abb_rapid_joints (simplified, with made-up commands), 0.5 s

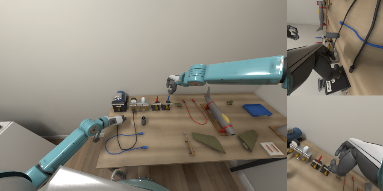R joints 111 21 -125 91 65 -31 80, 571 -35 262, 4 22 -98, 96 26 9, 8, tips 18 31 106, 18 64 107, 6 43 74. L joints -9 33 -10 112 38 -36 -67, 436 261 63, 65 23 -72, -38 92 -5, 9, tips 17 -30 106, 18 -64 108, 7 -44 74. Torso joints 430. Base. Head 12 44. Camera 113 17 640, 70 15 -70, 21 -98 0
T_ROB_R: MoveAbsJ [111.3,20.6,-124.8,90.5,65.4,-31.4,79.8], v10, fine, tool0;
T_ROB_R: g_MoveTo 7.9;
T_ROB_R: Set_thumb [17.5,30.6,106.3];
T_ROB_R: Set_index [17.8,63.8,107.5];
T_ROB_R: Set_middle [6.0,43.3,74.4];
T_ROB_L: MoveAbsJ [-9.1,32.6,-9.9,112.3,38.5,-36.0,-66.7], v10, fine, tool0;
T_ROB_L: g_MoveTo 8.8;
T_ROB_L: Set_thumb [17.3,-29.9,106.2];
T_ROB_L: Set_index [17.6,-63.6,107.8];
T_ROB_L: Set_middle [6.5,-43.8,74.4];
Set_torso [429.8];
Set_base [0.0,0.0,0.0];
Set_head [12.1,44.1];

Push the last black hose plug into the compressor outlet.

T_ROB_R: MoveAbsJ [109.3,33.3,-124.9,100.8,49.6,-39.5,69.9], v300, fine, tool0;
T_ROB_R: g_MoveTo 7.8;
T_ROB_R: Set_thumb [18.3,29.8,106.0];
T_ROB_R: Set_index [17.1,63.6,107.6];
T_ROB_R: Set_middle [5.9,43.4,74.6];
T_ROB_L: MoveAbsJ [-11.9,31.9,-10.3,106.7,37.6,-26.7,-69.6], v80, fine, tool0;
T_ROB_L: g_MoveTo 9.1;
T_ROB_L: Set_thumb [17.4,-30.0,106.2];
T_ROB_L: Set_index [17.6,-63.3,107.8];
T_ROB_L: Set_middle [6.5,-43.9,74.6];
Set_torso [430.7];
